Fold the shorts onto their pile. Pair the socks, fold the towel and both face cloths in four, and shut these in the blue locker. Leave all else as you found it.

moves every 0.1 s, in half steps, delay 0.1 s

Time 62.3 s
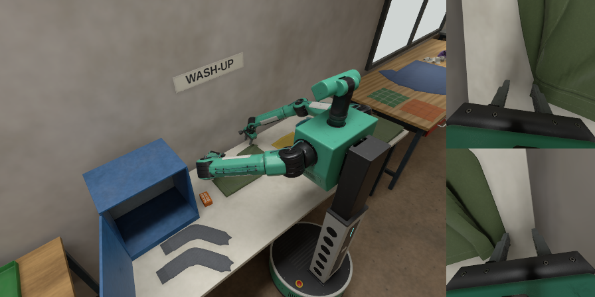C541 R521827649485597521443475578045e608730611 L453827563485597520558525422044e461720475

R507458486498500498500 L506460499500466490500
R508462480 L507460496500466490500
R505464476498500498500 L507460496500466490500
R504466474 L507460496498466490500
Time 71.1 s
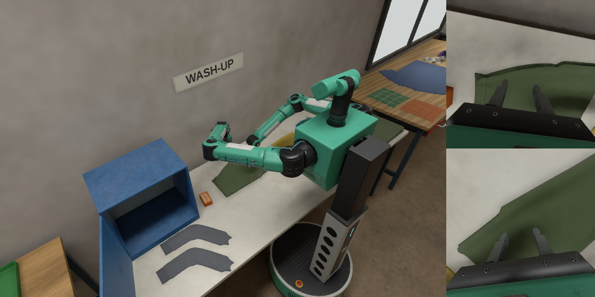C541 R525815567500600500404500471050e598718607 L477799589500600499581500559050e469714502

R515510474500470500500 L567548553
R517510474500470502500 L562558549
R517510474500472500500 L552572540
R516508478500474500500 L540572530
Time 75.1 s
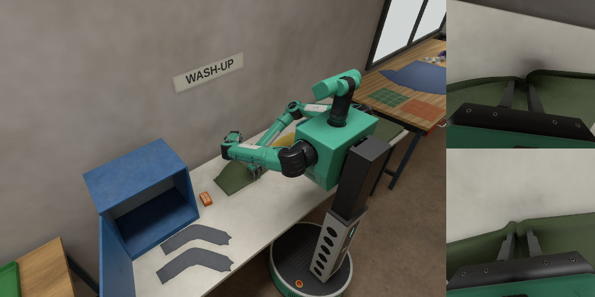C541 R527831559500600500419499441025e595728602 L495831604500600500581500559025e489734521

hold
R502506500500500500493 L502504498500500500493
hold
R502506498500500500494 L500504498500500500494
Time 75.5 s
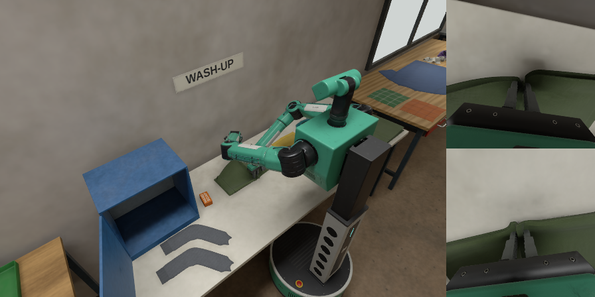C541 R527831559500600500419500441014e595728601 L495831604500600500581500559013e489734521

hold
hold
R503506497500500500494
R503506497500500500494
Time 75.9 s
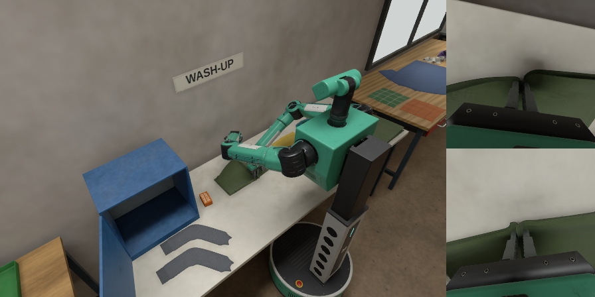C541 R527831559500600500419500441012e594728601 L495831604500600500581500559009e489734521

R503510497498500500495
R503510497498500500495
R503510497500500500495
hold
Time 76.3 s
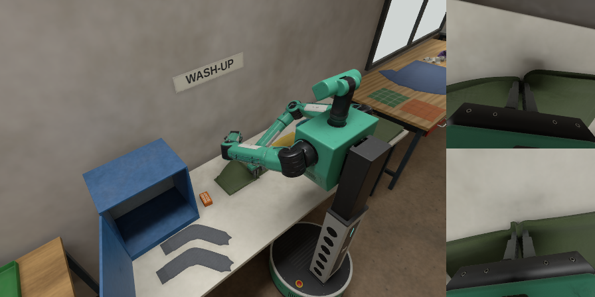C541 R527830559500600500419500441009e595728602 L495831604500600500581500559009e489734521

hold
hold
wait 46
R503482497 L500478498e495482503
R503454497 L500450498
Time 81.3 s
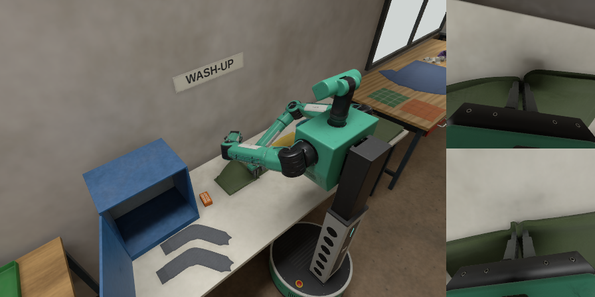C541 R527830559500600500419500441009e594728601 L495831604500600500581500559009e489734521

R503436497 L500430498
R505430497 L503426495
R505428495 L505424495
R507428494 L505426495
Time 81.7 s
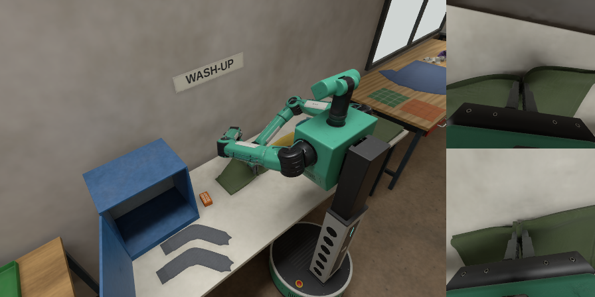C541 R527819559500600500419500441007e595721605 L495819604500600500581500559008e484726520

R505430495 L505428497
R507430496 L503430495
R507430494e507454513 L505430495
R509430494e507454511 L506430492
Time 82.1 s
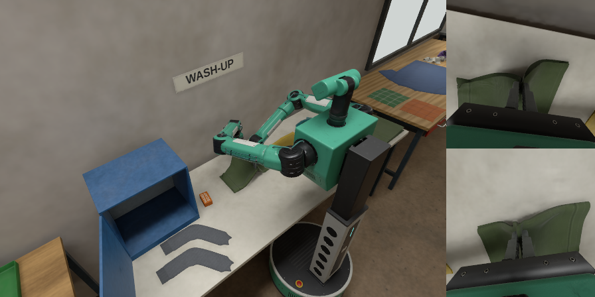C541 R528805558500600500419500441007e596712608 L495805603500600500581500559008e480718517

R508432490e506456509 L508430492
R510432490e508462508 L508430492
R510432490e508464508 L510432490
R510430490 L512430489
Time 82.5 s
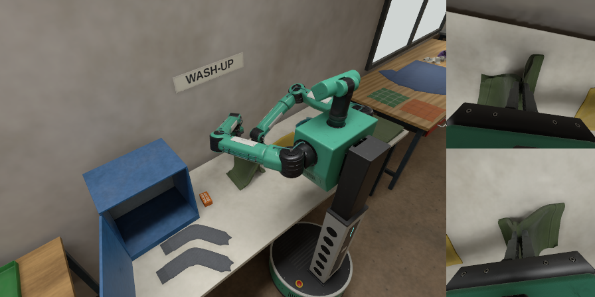C541 R529791557500600500419500441007e597702609 L496791602500600500581500559008e476711514

R513434487 L513432487
R515434484 L511432485
R516432482 L514432482
R516432480 L516432480
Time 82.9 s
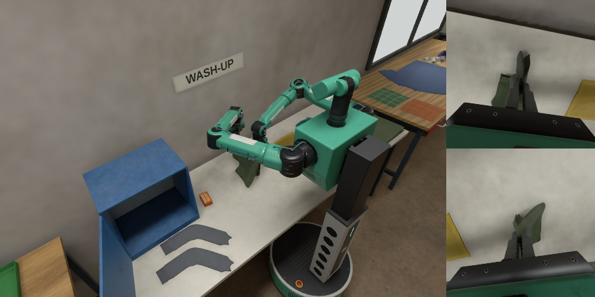C541 R531777554500600500419500441007e599694610 L498777599500600500581500559008e474703512

R518434478 L518436478
R521438475 L519438475498500500500
R524440472 L522440472
R528442469 L526440470
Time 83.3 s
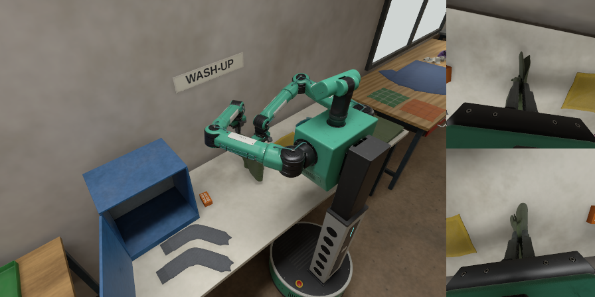C541 R534764550500600500419500441007e600686610 L501764595500600500581500559008e471697508

R531446464 L529446465e492470481
R530454462 L530452462e495470485
R521472473e499480494 L521470473
hold
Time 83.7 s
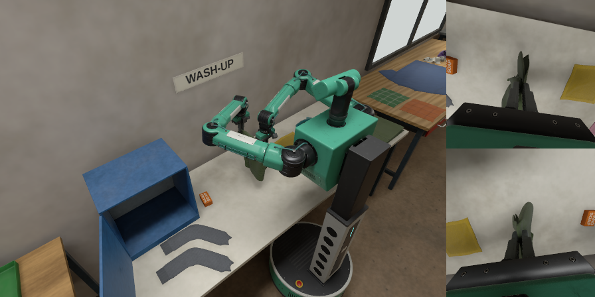C541 R539753543499600500419499441007e601680609 L507753588500600500581500559008e470690504

hold
hold
hold
hold
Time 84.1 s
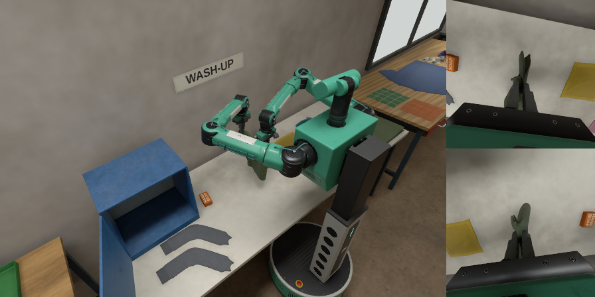C541 R540752542500600500419500441007e601678609 L507752587500600499581500559008e469689503

hold
R505498497 L504496499
hold
hold
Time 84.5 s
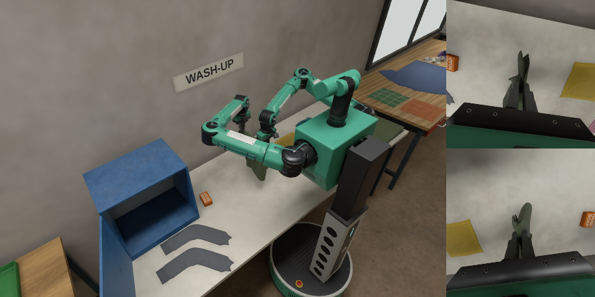C541 R540752542500600500419500441007e601678609 L507752587500600500581500559008e469689503

hold
hold
hold
hold
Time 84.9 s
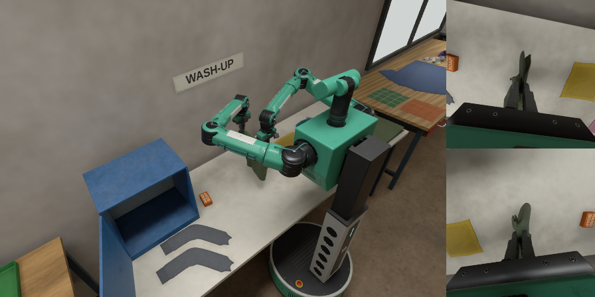C541 R540752542500600500419500441007e601678609 L507752587500600499581500559008e469689503

hold
hold
hold
hold
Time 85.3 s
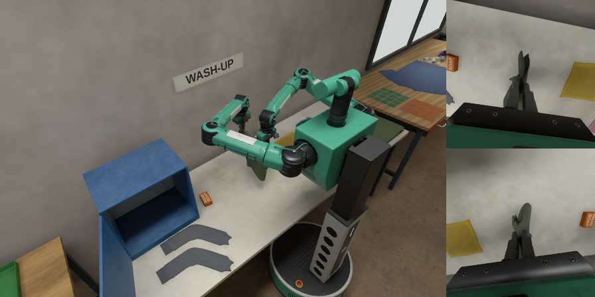C541 R540752542500600500419500441007e601678609 L507752587500600499581500559008e469689503

hold
hold
hold
hold
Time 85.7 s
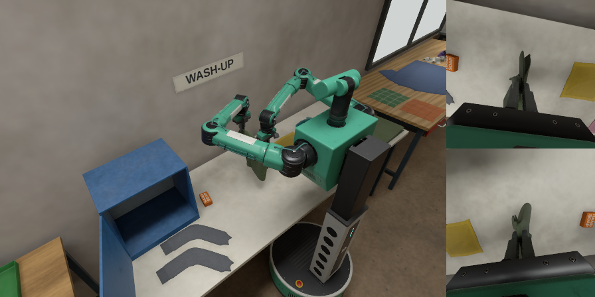C541 R540752542500600500419500441007e601678609 L507752587500600499581500559008e469689503

hold
hold
hold
hold
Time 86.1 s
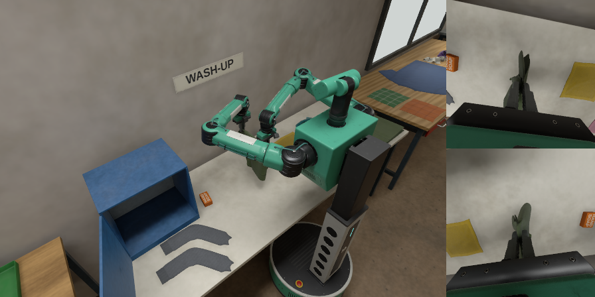C541 R540752542500600500419500441007e601678609 L507752587500600499581500559008e469689503

hold
hold
hold
hold
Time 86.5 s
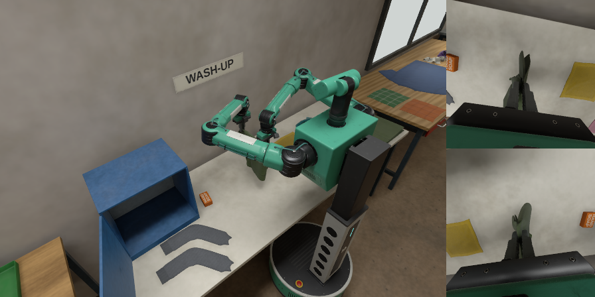C541 R540752542500600500419500441007e601678609 L507752587500600499581500559008e469689503

hold
hold
B500498500
B499494500
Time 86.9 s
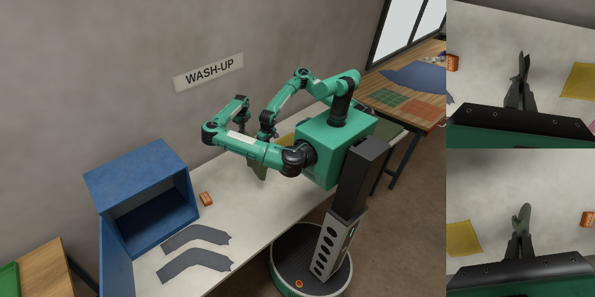C541 R540752542500600500419500441007e601678609 L507752587500600499581500559008e469689503

B497488500
B495483500
B494478500
B493473500
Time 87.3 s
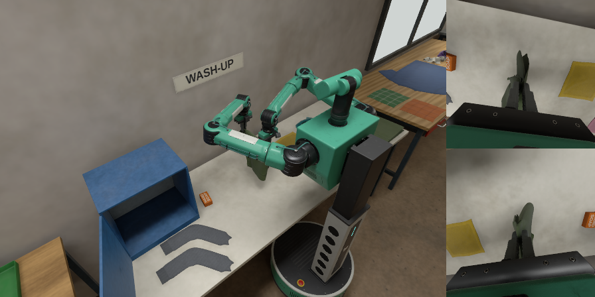C541 R544752543500600500419500441007e605678611 L511752588500600499581500559008e474689505

B492468500
B490463501
L504498499 B489459501
B488454500
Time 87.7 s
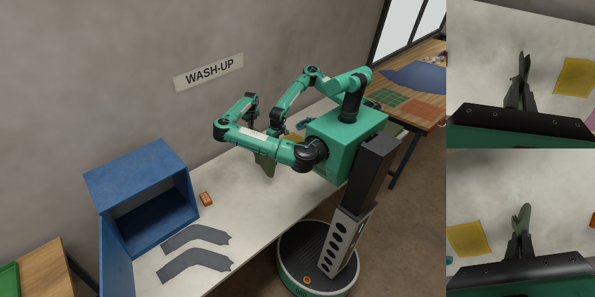C541 R556752548500600500419500441007e617678615 L524752593500600499581500559008e486689510

B488450500
B486446500
B485443500
B484440500
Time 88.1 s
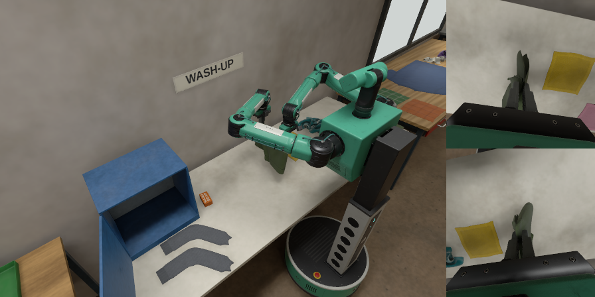C541 R576752556500600500419500441007e636678623 L543752601500600499581500559008e505689517

B484437501
B483434501
B482431500
B482429500
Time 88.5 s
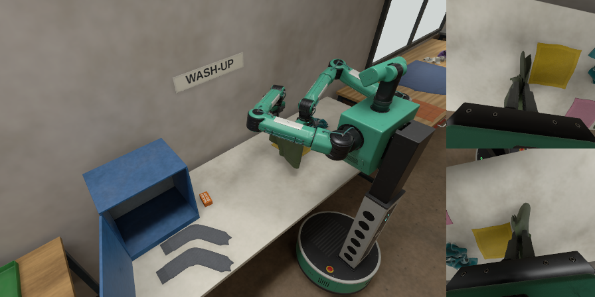C541 R600752565500600500419500441007e661678633 L568752610500600500581500559008e530689527

B482428500
B481426501
B480425501
B480424500
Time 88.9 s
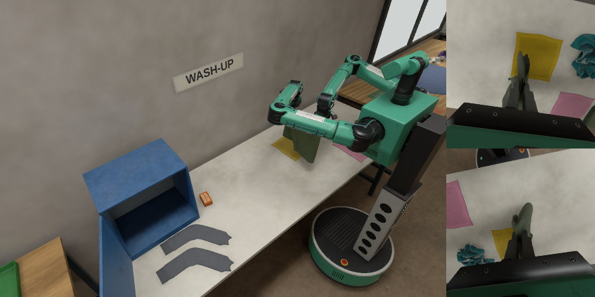C541 R629752577500600500419500441007e690678644 L597752622500600499581500559008e559689538

B480424500
B480424500
B481424501
B481425500
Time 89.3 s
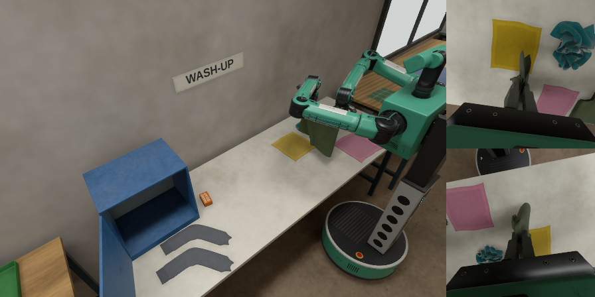C541 R660752588500600500419499441007e720678656 L627752633500600499581500559008e589689550

B481426501
B481428500
B482429501
B482432500
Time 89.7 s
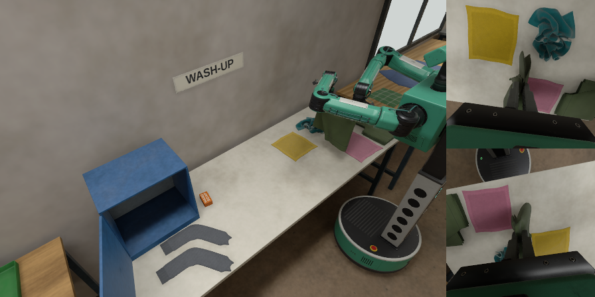C541 R689752600500600500419499441007e749678668 L656752645500600499580500559008e619689561

B483434500
B484437500
B485440501
B485443501
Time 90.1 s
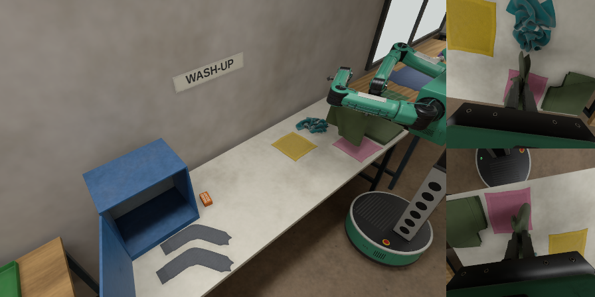C541 R716752611500600500419499441007e776678678 L683752656500600499580500559008e645689572

B486447500
B487451500
B488455500
B489459500
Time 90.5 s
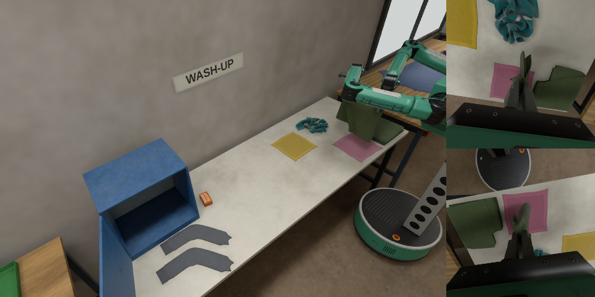C541 R737752619500600500419499441007e797678687 L704752664500600499580500560008e666689580

B491464500
B492469500
B493473500
B494478501
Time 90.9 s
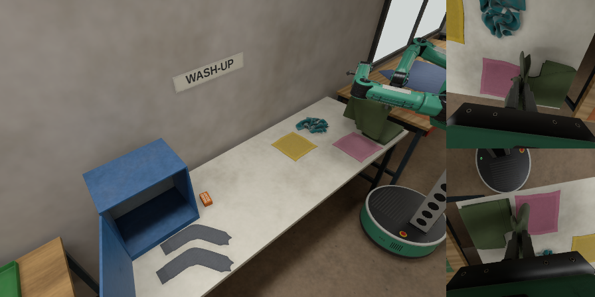C541 R752752625499600500419499441007e812678693 L719752670500600499580500560008e681689586

B496483501
B497489500
B499494500
hold
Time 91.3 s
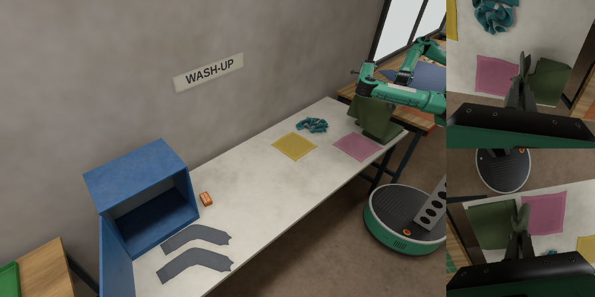C541 R759752628499600500420499441007e819678696 L726752673500600499580500560008e689689589

R499498496
hold
hold
hold
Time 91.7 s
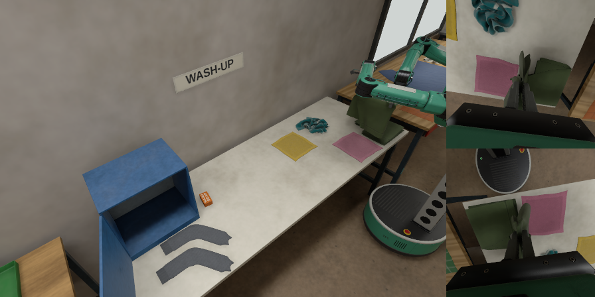C541 R759752628500600500420500441007e819678696 L726752673500600499580500560008e689689589

hold
hold
hold
hold
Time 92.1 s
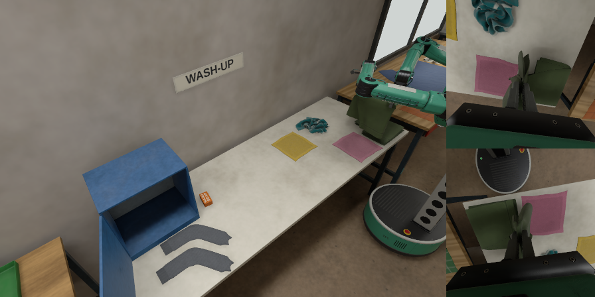C541 R759752628500600500420499441007e819678696 L726752673500600499580500560008e689689589

hold
hold
hold
hold
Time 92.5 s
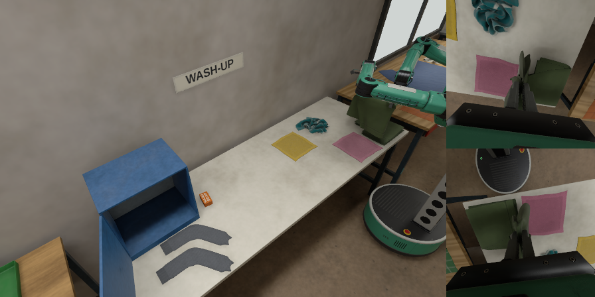C541 R759752628500600500420500441007e819678696 L726752673500600499580500560008e689689589

hold
hold
hold
hold
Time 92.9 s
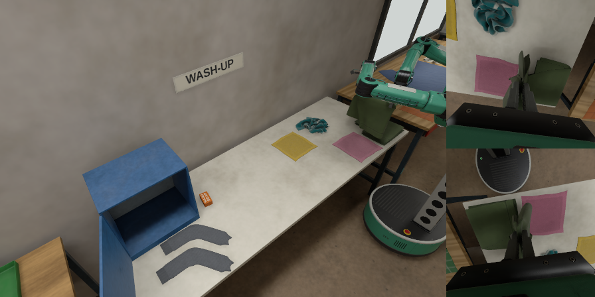C541 R759752628500600500420500441007e819678696 L726752673500600499580500560008e689689589

hold
hold
hold
hold
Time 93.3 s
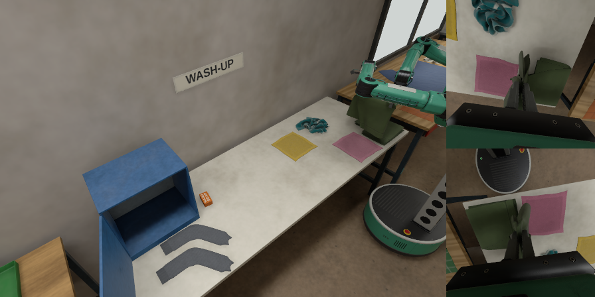C541 R759752628500600500420500441007e819678696 L726752673500600499580500560008e689689589

hold
hold
hold
hold
